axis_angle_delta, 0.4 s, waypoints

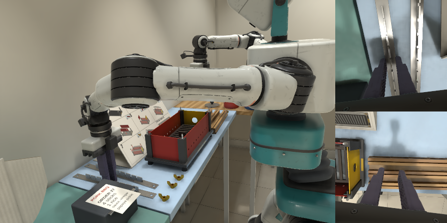R 425 -294 1020, 7 -1 -100, -9 -100 0, 30. L 540 288 868, -1 0 -100, 0 -100 0, 20. Base. Camera 58 763 1279, 45 -85 -29, -89 -44 -8

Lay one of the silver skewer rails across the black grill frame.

right position: 0.0 0.0 0.0; rotation: 0.12 0.44 0.89 0.8
left position: 0.0 0.0 -0.2; rotation: 0.07 -0.58 -0.81 0.6; gripper: 0.0
base: 0.0 0.0 0.0
